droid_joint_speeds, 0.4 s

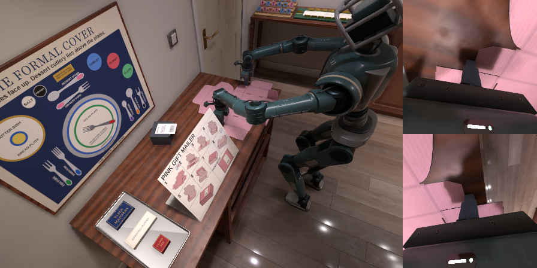R joints 81 -3 -100 33 92 -77 26, 606 -42 12, 1 -2 -100, 18 -98 2, 0. L joints 86 48 -105 74 92 -71 37, 535 344 12, 0 1 -100, 19 -98 -1, 0. Torso joints 382. Base. Camera -29 1055 978, 48 -45 -76, -77 -63 -11

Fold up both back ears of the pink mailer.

[0.05, -0.01, 0.02, 0.02, 0.00, -0.05, 0.03, 1.00, -0.01, -0.02, 0.01, -0.05, 0.01, 0.00, -0.05, 1.00, 0.000, 0.000, 0.000, 0.000]
